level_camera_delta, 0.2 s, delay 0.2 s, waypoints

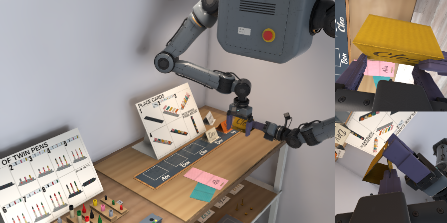R 398 755 1510, -76 1 65, -51 -62 -59, 0. L 336 786 1508, 0 100 0, 76 0 -65, 89. Base. Camera 1004, 0 42 91, 100 -1 0

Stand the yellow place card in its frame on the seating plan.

R498502499503500498499 L500500499500500499494 B500500500
